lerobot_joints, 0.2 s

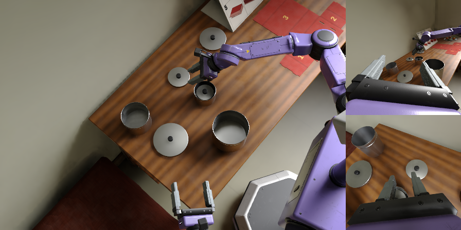R joints 65 57 112 98 53 59 -2, 641 -223 115, 59 33 -74, 46 -89 -2, 42. L joints 134 115 53 142 -39 -35 119, 422 208 318, 59 -80 -7, -76 -52 -39, 94. Torso joints 672. Camera 286 391 1495, 23 -29 -93, -88 -47 -7
{"right_j1.pos": 65.2, "right_j2.pos": 57.2, "right_j3.pos": 111.7, "right_j4.pos": 98.3, "right_j5.pos": 52.9, "right_j6.pos": 59.1, "right_j7.pos": -2.0, "right_grip.pos": 45, "left_j1.pos": 134.2, "left_j2.pos": 115.4, "left_j3.pos": 53.2, "left_j4.pos": 142.0, "left_j5.pos": -39.3, "left_j6.pos": -34.8, "left_j7.pos": 119.2, "left_grip.pos": 100, "t1.pos": 671.9}

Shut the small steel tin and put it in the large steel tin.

{"right_j1.pos": 63.7, "right_j2.pos": 50.5, "right_j3.pos": 114.8, "right_j4.pos": 80.6, "right_j5.pos": 72.1, "right_j6.pos": 52.8, "right_j7.pos": -30.6, "right_grip.pos": 45, "left_j1.pos": 134.2, "left_j2.pos": 115.3, "left_j3.pos": 53.2, "left_j4.pos": 141.9, "left_j5.pos": -39.2, "left_j6.pos": -34.8, "left_j7.pos": 119.2, "left_grip.pos": 100, "t1.pos": 671.8}
